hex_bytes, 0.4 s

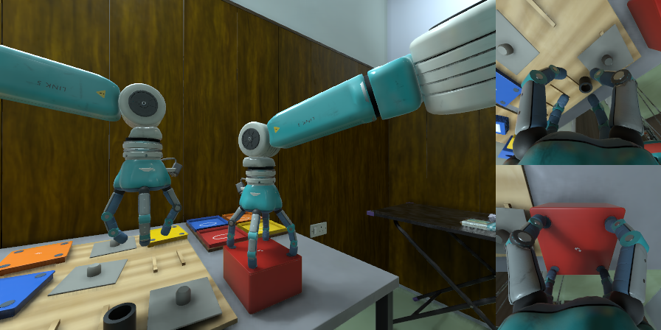R 26 163 390, 0 100 2, 96 1 -27, 115, tips 0 -64 124, 57 0 124, 0 64 123, -66 0 122. L -179 116 331, 1 100 1, 88 -1 48, 49, tips 0 31 123, 31 0 123, 0 -31 123, -31 0 123. Base. Head 0 0. Camera 245, 0 0 100, 100 0 0

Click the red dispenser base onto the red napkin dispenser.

80E7FD6DA7FD80780A0008007A37F387A8007E88008747F27918007F480A8058068008008009B7800800800800800800800800800800800800800800800800800
